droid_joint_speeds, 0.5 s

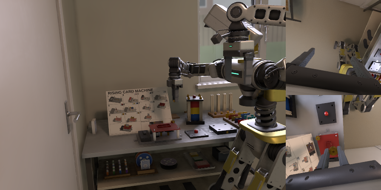R joints 76 69 -62 130 -85 105 -126, 327 -263 999, 0 -1 -100, -11 99 -1, 25. L joints 7 121 28 120 -45 101 -139, 269 302 1179, 0 0 -100, 0 -100 0, 110. Torso joints 404. Base. Camera 683 1042 1293, -13 -97 -19, -99 14 -6

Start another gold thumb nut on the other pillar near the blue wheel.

[-0.46, -0.06, -0.38, -0.02, -0.66, -0.50, -0.80, 1.00, 0.01, 0.01, 0.01, -0.02, 0.01, 0.02, -0.01, 0.00, -0.009, 0.000, 0.000, 0.000]
